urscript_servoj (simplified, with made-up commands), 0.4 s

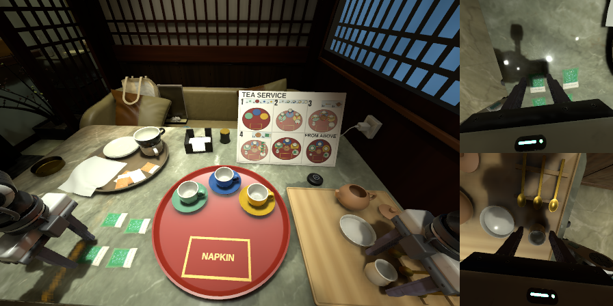R joints 99 100 -112 137 -98 79 -49, 262 -368 45, 0 7 -100, -100 7 0, 70. L joints 99 89 -113 124 -98 78 -58, 324 392 34, 1 0 -100, 100 -7 1, 55. Torso joints 288. Base. Camera 154 -2 515, 75 -1 -66, -2 -100 0
right: servoj([1.7213, 1.7527, -1.9573, 2.3839, -1.7098, 1.3870, -0.8605])
right: rq_move(116)
left: servoj([1.7212, 1.5502, -1.9770, 2.1729, -1.7167, 1.3532, -1.0036])
left: rq_move(146)
set_torso([0.288])
set_base([0.000, 0.000, 0.0000])

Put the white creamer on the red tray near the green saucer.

right: servoj([1.6857, 1.7424, -1.9901, 2.3768, -1.7594, 1.3271, -0.8510])
right: rq_move(174)
set_base([0.000, 0.000, 0.0002])
